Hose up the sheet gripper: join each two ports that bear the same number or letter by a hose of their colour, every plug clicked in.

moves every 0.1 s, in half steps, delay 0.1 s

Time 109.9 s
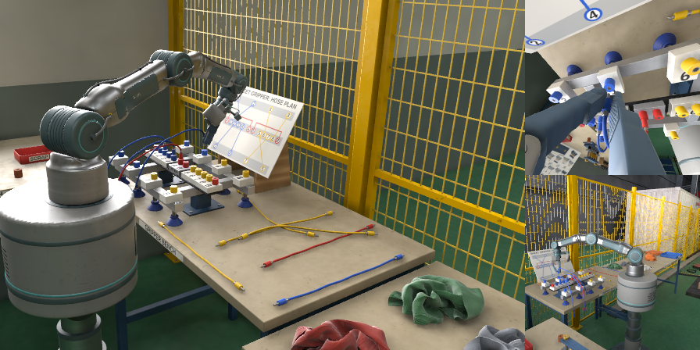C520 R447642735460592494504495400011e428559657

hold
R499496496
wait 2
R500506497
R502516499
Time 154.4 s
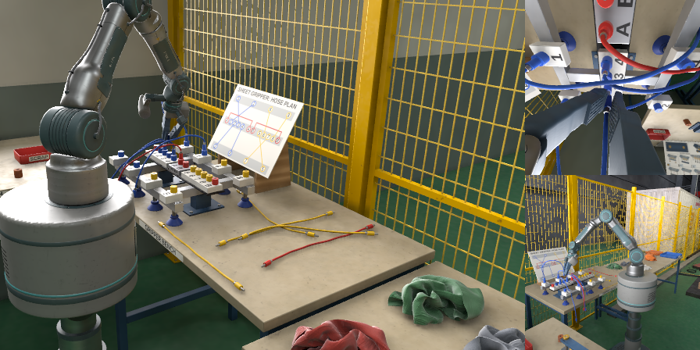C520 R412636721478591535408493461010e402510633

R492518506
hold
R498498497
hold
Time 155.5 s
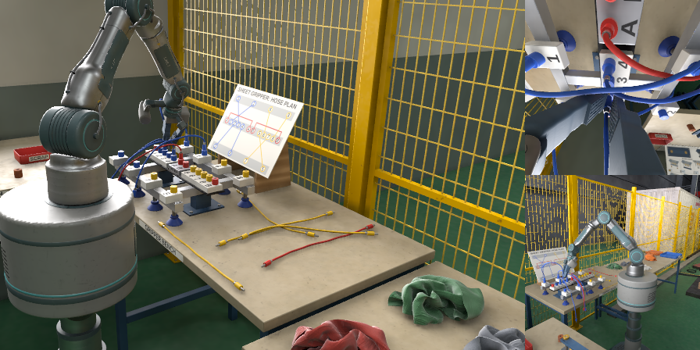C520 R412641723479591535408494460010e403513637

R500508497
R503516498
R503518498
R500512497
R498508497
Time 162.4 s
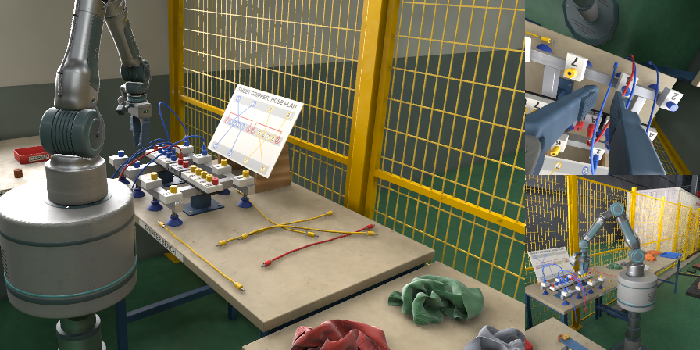C520 R394632684501600504437497578024e386498617

hold
hold
hold
R476516480499490508500
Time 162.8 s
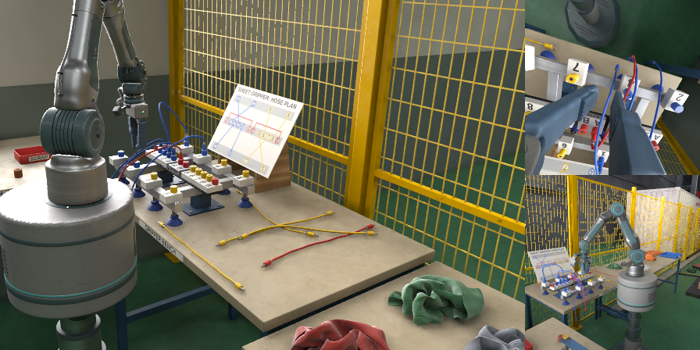C520 R394633683503600503440500580024e385498618

R452540463500480517500
R434568449502472523500
R434586449505468521500
R453606465509466513500
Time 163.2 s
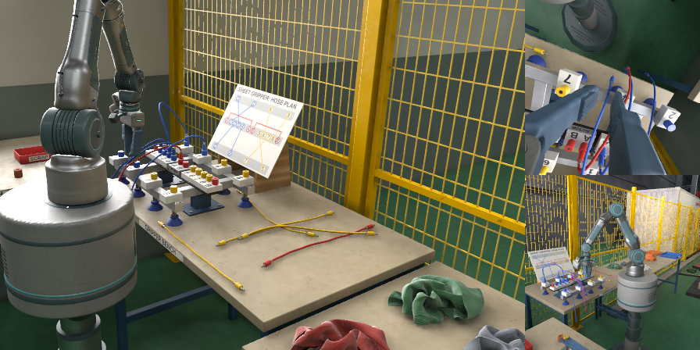C520 R386640678494600502431494572024e385499620

R479616488511470505500
R503606510509480499500
R511584522506490498500
R509558523
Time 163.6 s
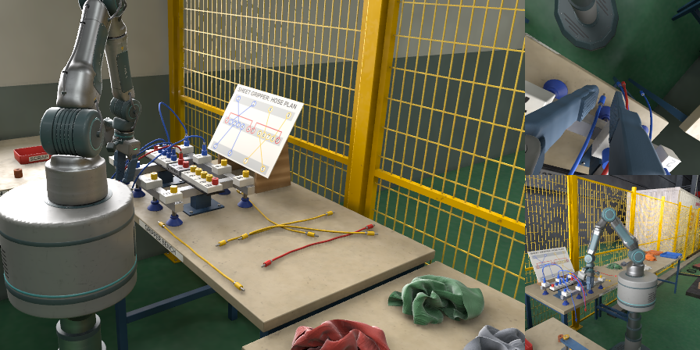C520 R381662674488599505419487557024e386509636

R507540517
R504520509
hold
hold
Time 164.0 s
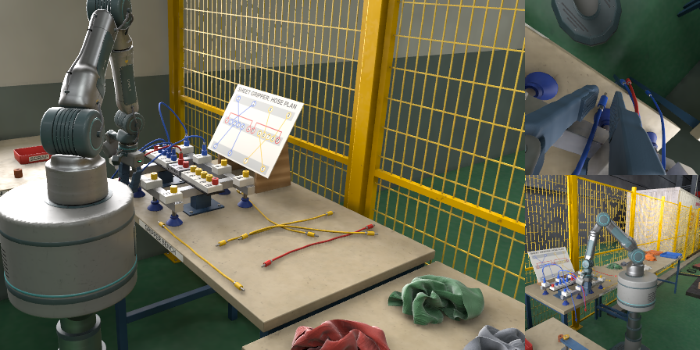C520 R383672678488599506418487555024e388517645

hold
hold
R498506501507494503500
R501514504512488503500
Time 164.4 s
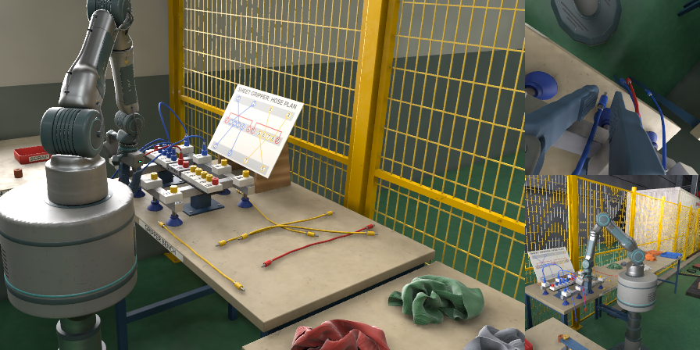C520 R383672678488599506418487556024e388517645

R504518502514486502500
R506516501513488501495
R507510500510492500500
R508504497
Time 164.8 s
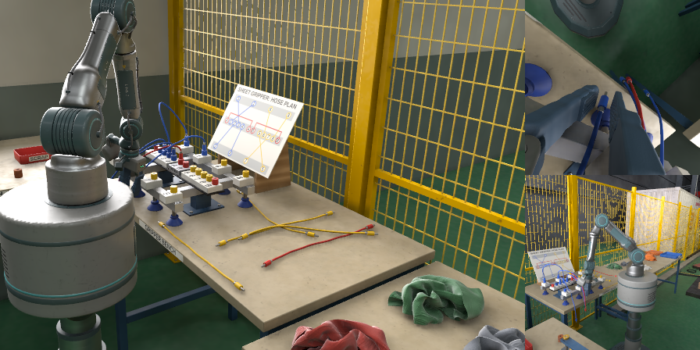C520 R383675679486598513414482548024e390520647

hold
hold
hold
R500498497500498500482
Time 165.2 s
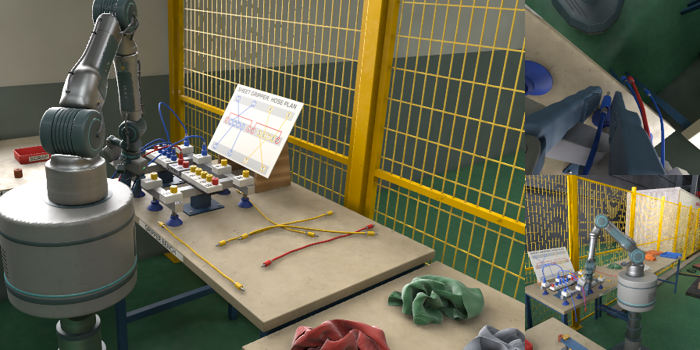C520 R384676679486598514413481546019e391520647

hold
hold
hold
hold
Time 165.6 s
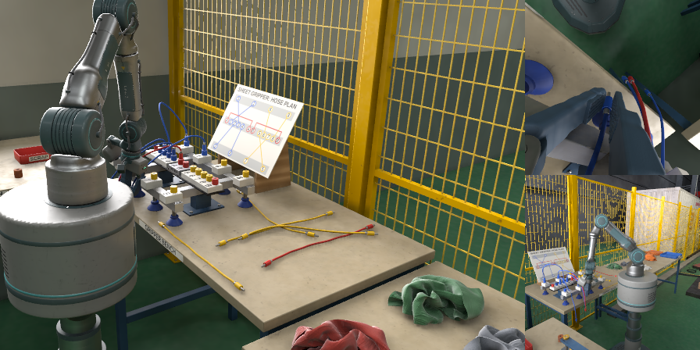C520 R384676679486598514413481545012e391520647

hold
R499482496
R498462494
R491438491499500506500
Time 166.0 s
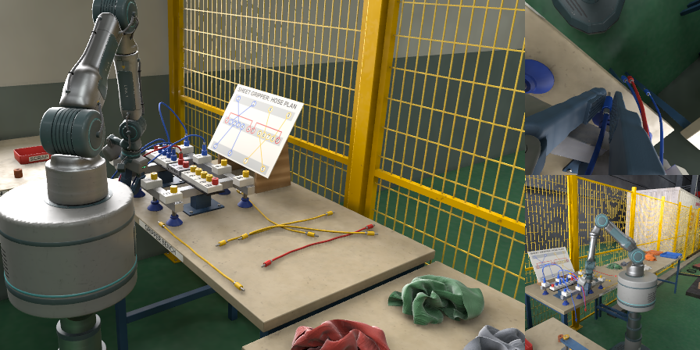C520 R384674679486598514413481545012e391519646

R485426486497500512500
R481414484492502516500
R483402483484504516500
R487394489479508512500
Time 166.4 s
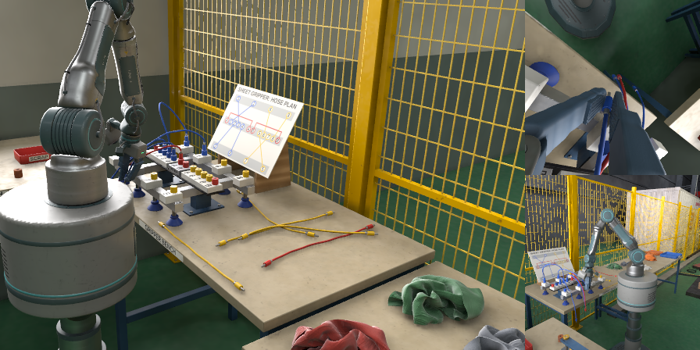C520 R382659678478597512415475547012e390509636

R497394510474516504500
R504404539472528495500
R512420578477542485500
R515438610485554479500
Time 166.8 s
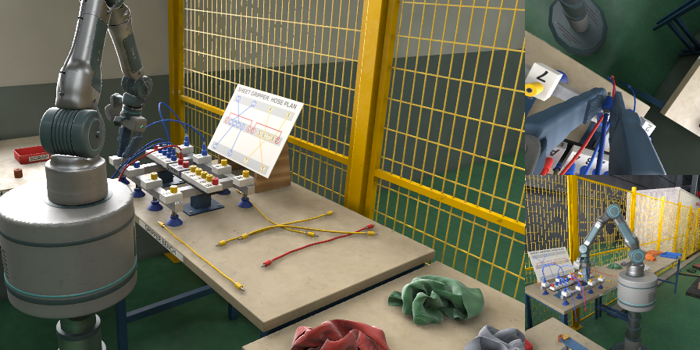C520 R381641680477597501422481559012e388501624

R517454630491558474500
R519468636497560472500
R524478640505560469500
R532486640512560465500
